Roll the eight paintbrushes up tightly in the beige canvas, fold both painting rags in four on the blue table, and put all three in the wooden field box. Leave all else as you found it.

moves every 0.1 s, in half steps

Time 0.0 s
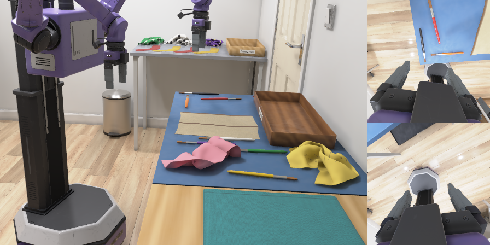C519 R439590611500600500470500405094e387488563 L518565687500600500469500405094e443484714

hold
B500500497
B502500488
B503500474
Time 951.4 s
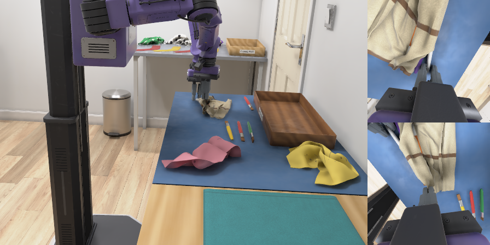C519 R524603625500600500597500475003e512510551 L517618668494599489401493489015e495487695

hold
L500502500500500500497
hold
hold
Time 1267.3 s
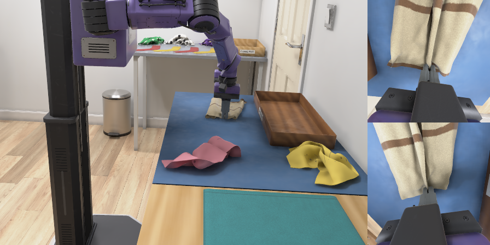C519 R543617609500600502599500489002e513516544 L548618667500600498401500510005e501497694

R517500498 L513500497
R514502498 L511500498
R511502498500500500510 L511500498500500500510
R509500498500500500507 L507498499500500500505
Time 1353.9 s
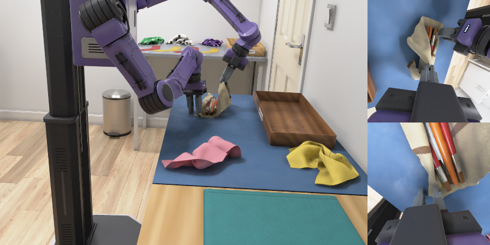C519 R515618621512599499589489456023e481580543 L541591640458591502410458510003e506494676

hold
hold
hold
hold
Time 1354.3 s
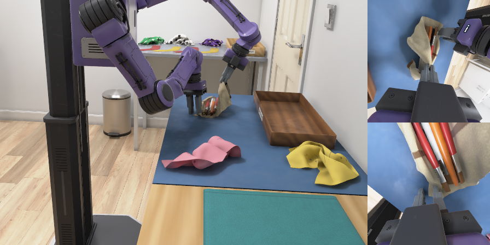C519 R515618621512599499589489456023e481580544 L541591640458591502410458510003e506494676

hold
hold
hold
hold
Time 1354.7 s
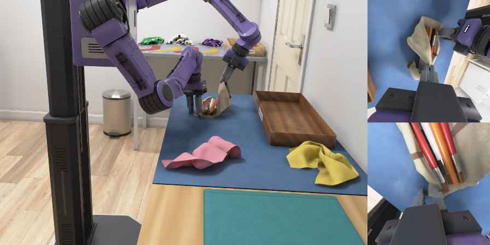C519 R515618621512599499589489456023e481580544 L541591640458591502410458510003e506494676

hold
hold
hold
R500500500500500500495
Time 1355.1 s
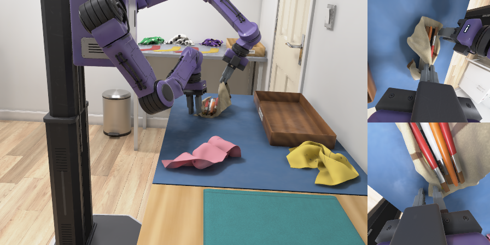C519 R515618621512599499589489456023e481580544 L541591640458591502410458510003e506494676

hold
R502500499500500500496
R504500499
R504500499500500500496
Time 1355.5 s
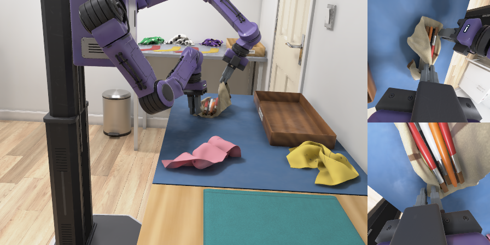C519 R515618621512599499589489456010e481580543 L541591640458591502410458510003e506494676

R503500497
R503500497500500500497
R503502497e494502500
R503502497500500500497
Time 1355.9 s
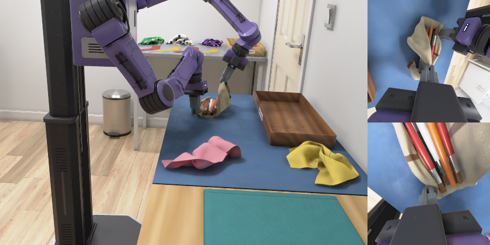C519 R516618620512599499589489456000e481580543 L541591640458591502410458510003e506494676

hold
hold
hold
hold
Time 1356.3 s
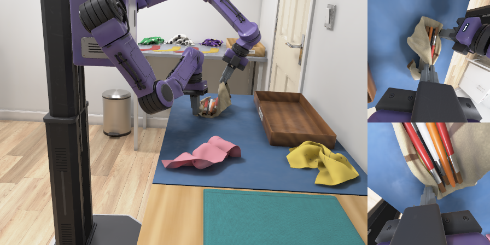C519 R516618620512599499589489456000e480580543 L541591640458591502410458510003e506494676

hold
hold
hold
hold
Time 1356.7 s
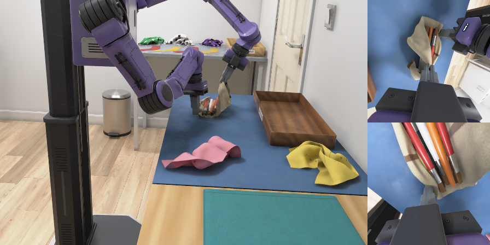C519 R516618620512599499589489456000e480580543 L541591640458591502410458510003e506494676

R502498499502500499500 L503500500
R502494499502500499506 L507502499
R502488499502498499500 L511506498
R502482499502494499507 L519510497499500498500
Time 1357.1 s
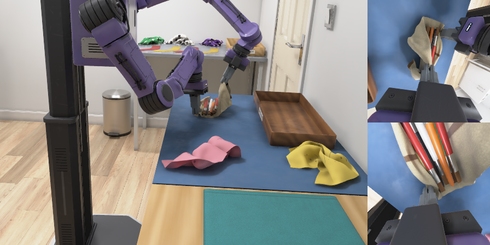C519 R516617620513599500589489457004e480580543 L543591640457590502410457510003e507494676

R502474499502492499500 L524514497499500496500
R502468496502490499505e502500496 L529516496
R503466492502490499500 L531518497500500494500
R504464489503490497500 L533522495500500494500
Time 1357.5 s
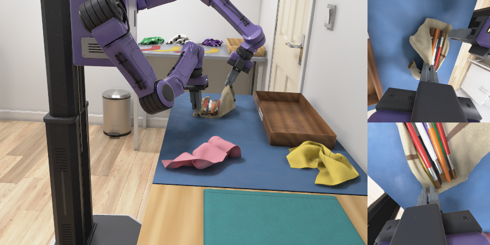C519 R516613619513599502591488461008e481580542 L547594639459591501409459511003e508498674

R505466488502490496500 L533524495499500493500
R505466488503490497504 L530526495499498493500
R507466486502490499500 L529528496499500490500
R507468483502490499503 L526530496499500487500
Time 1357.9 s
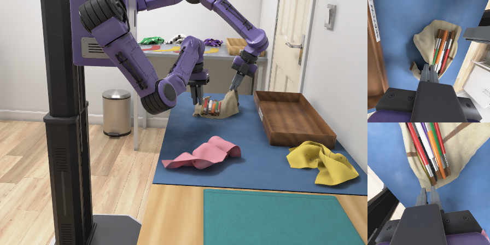C519 R518606617515599504594487467015e483579540 L553598639463593501407463510003e510502671

R507468481502490499500e527482474 L526532496499500487500
R507470481502490499503e534474465 L524532497499500487500
R509470479503488497500e532474467 L524534497499500487500
R507470481503488497503 L521534497498500486500
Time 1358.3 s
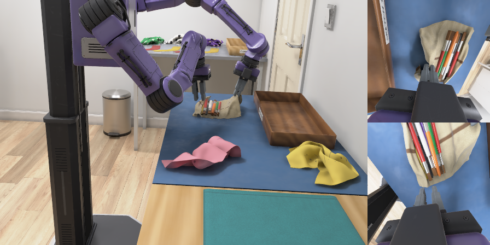C519 R519601614516598507595486473021e487576535 L557604638470595501405470510003e511505670

R509472479503488497500 L519536497500500484500
R507472481503488497503e516482473 L517534498500500484500
R509476479502488496500 L514534498500500484500
R507478481502486496503 L514534498498500486500
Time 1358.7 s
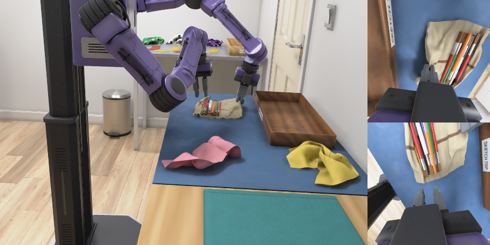C519 R520596610518598509597485480027e490573530 L560610638478598501403478510003e511507669

R507482483502486499500 L513536497498500486500
R505486488502488499500 L511536498498500486500
R503490492502488499500 L510532499499500487500
R503494495503490497503 L507526499501500489500
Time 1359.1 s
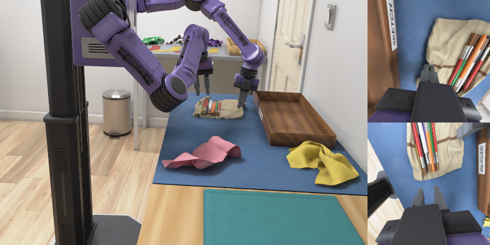C519 R521594608518598512598484487030e491572527 L562616638486599500402486511003e512509669

L504520499501500492500
R502498499502496499500 L502514499500500494500
R500500500
hold
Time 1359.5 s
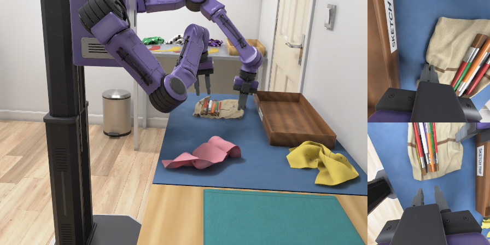C519 R521594608518597513598483489030e490572526 L562618637489599500401489511003e512510669

hold
hold
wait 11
L500500500500500500510
L500500500500500500505
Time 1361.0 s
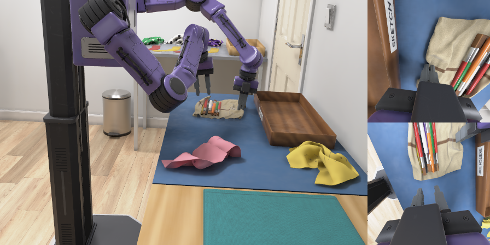C519 R521594608518597513598483489030e490572526 L562618637489599500401489511003e512510669

L501502502500500500506
L503500500
L506498500
L507492499
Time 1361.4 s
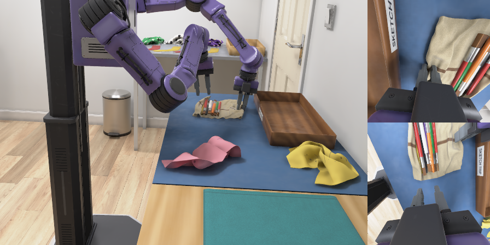C519 R521594608518597513598483489030e490572526 L562618637489599500401489511012e512510668

L508484501
L510474499
L508462503499500498505
L501452510
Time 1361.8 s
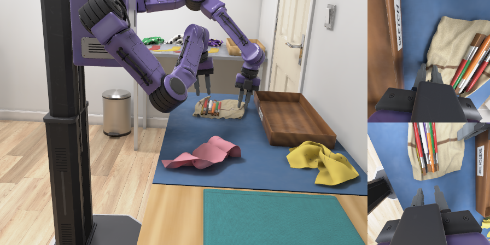C519 R521594608518597513598483489030e490572526 L564615638489599500401489511017e512508669

R498500501 L490446522500500497500e485452534
R498500504498500501500 L478448532500500497500
R499500508e502502514 L469454540500500497503
R500500516497500503500e506500522 L466460546500500497500
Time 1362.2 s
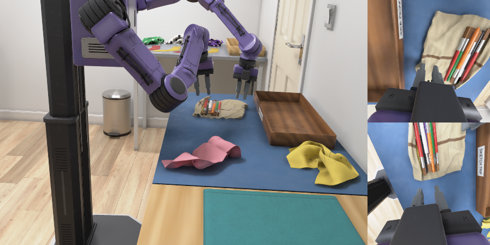C519 R521594608518598513598484490030e490572527 L561606642491600500401491511020e509500675

R501502523495500504500 L461466550500500497500
R501506526495500504500 L460470551
R502508527495502504500 L457474551500500497504
R501510528495502504500 L455478549
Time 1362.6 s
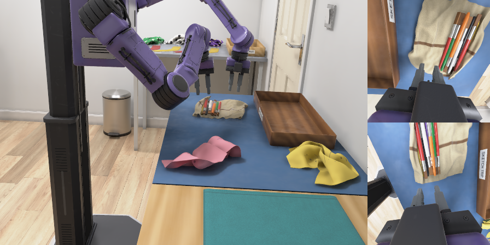C519 R522595612516598510598485490030e492571531 L555601649493600500401493511024e503491683

R502510527495500504500e506496534 L451482548
R502510527495500504500e503498534 L447488546502500499500
R502512527495500504497 L445496543500500497503
R502514527495500504500 L442502540500500497500
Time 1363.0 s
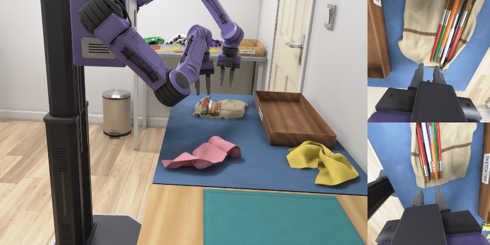C519 R522597617513599507599488490027e493570537 L546598658495600500401495510027e497485690

R501514526495500504500 L441506536500500497500
R503516524495500504500 L440510534500500497500
R503516524495502504500 L438514530500500497500
R503520521495502504500e497500530 L439518527499500496500
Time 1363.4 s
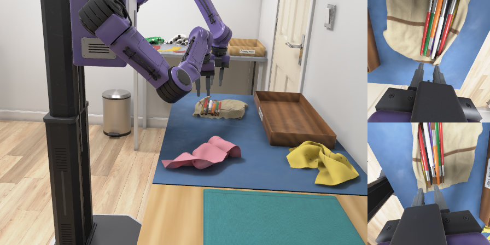C519 R522599621511599504599490490027e494569542 L537599664497600500401497510027e491481694

R501520520495502504500e495502528 L443520523500500497503
R500522516495500504500e494502524 L450520519500500497500
R502520511495500504500e497500518 L459518514
R501516507 L473514508
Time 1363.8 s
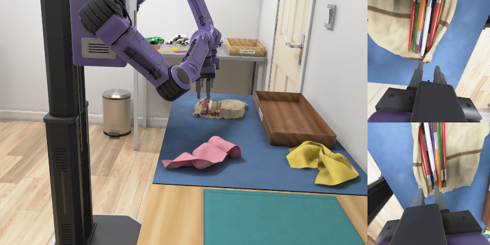C519 R523603625508600501599492489027e493569547 L527603668499600500401499510030e489479696

R500510503 L483508504
hold
hold
hold
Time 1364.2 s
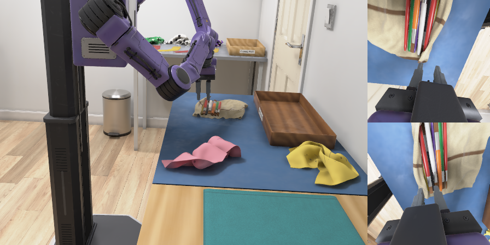C519 R522604625507600500599493489027e493569547 L525604668499600500401499510030e488479696

hold
R501502502498500501497 L500504500500500500496
R500504503498500501496 L500506500
R501506507498502501496 L503510500500500500495
R502508509501502502496 L504514502
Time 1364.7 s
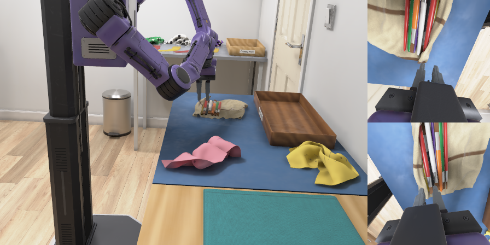C519 R523605625507600499599493489022e493569548 L525605668499600500401499510021e489479695

R505510512501502502500 L506518500500500500495
R505512512501502502500 L507520502
R505514512 L508522501499500498495
R505516512 L507520502e513518502
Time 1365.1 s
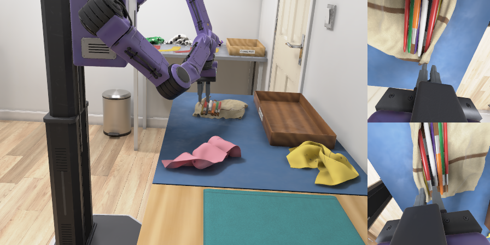C519 R523607627506600500599494488019e493569550 L526608669499600500401499510011e491481695

R506516510498502501500 L507522502500500500497e513518502
R504516510500502503497 L507520502e513518499
R502516509 L506522500500500500497e513516497
R504516507 L506520500e512514495
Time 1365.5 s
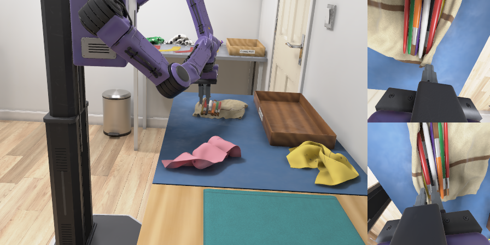C519 R524610629505600499599495487016e493569552 L527612669499600500401499510000e494485695

R502518506 L506520500e513514494
R501518504 L504520502e513516494
R501518504501502502500 L503522500e513516494
R501518502 L503520500e512514495
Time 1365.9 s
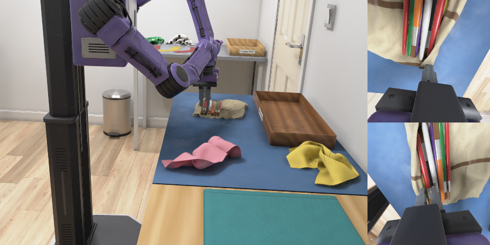C519 R524612630504600499599496487016e492569553 L528615669499600499401499510000e496487694

R501514502 L502516499e509512495
R500510500 L500510500e506506495
Le503504497
hold
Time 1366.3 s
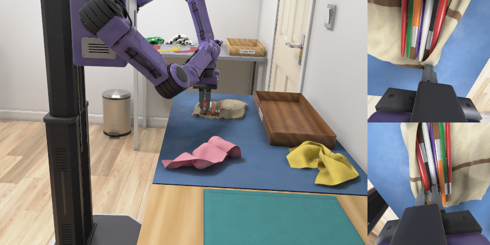C519 R525615630504600500599496486016e492569553 L528618669499600499401499511000e497489693

hold
hold
hold
hold
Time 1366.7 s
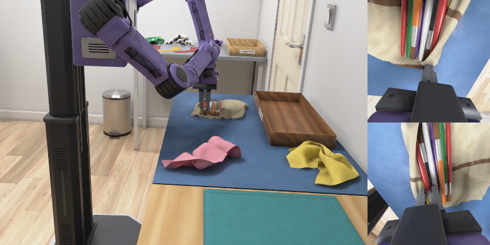C519 R525615630504600500599496486016e491569553 L528618669499600499401499510000e497489693

hold
R501500492
R500502484500498500500e495508488
R498504483
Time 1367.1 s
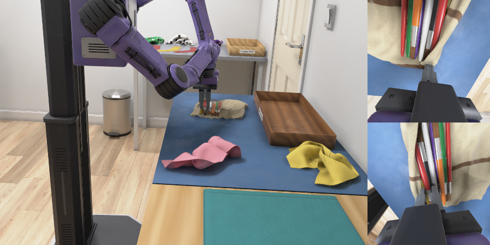C519 R525615629504600500599496486016e491570552 L528618669499600499401499510000e497489693

R499506487500498500500
hold
hold
hold
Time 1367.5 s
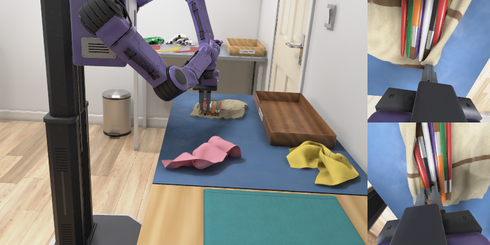C519 R525616628504600500599496487016e491571551 L528618669499600499401499510000e497489693

hold
hold
hold
R500500500500498500497
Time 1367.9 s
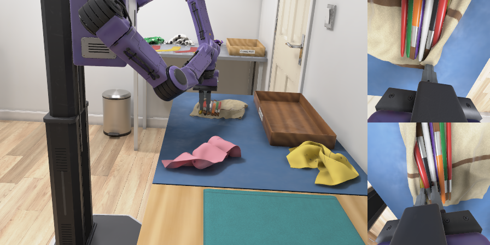C519 R525616628504600500599496487016e491571551 L528618669499600499401499510000e497489693

hold
hold
R499500498500500500497
hold
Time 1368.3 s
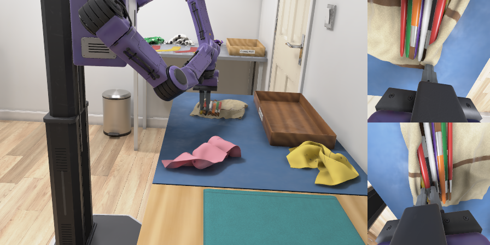C519 R525616628504600500599496488013e491571551 L528618669499600499401499510000e497489693

hold
hold
hold
hold
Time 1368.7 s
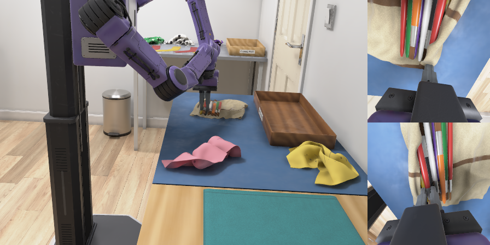C519 R524616628504600500599496488013e491571550 L528618669499600499401499510000e497489693

hold
hold
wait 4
L500502500
R499500496
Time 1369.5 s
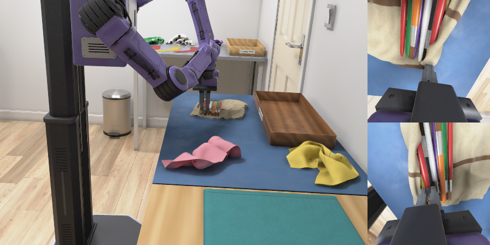C519 R524616628504600500599496488013e491571550 L528618669499600499401499510000e497489693

R498498491
R498498486
R497498481
R496498477
